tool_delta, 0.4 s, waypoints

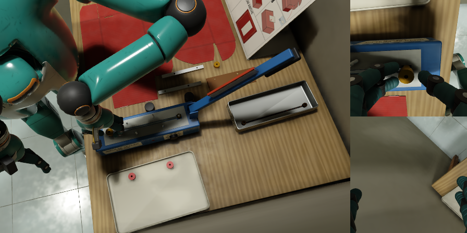R -360 544 50, -23 88 -42, 52 48 71, 126, tips 0 -75 146, 12 74 147, -12 74 147. L -230 732 225, 0 100 0, -99 0 -14, 25, tips 0 22 145, 12 -21 146, -12 -21 147. Base. Camera 829, -4 94 34, 100 5 0

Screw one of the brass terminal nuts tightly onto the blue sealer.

L502499500500501399501t500499500i500500500m500500500 B500500500
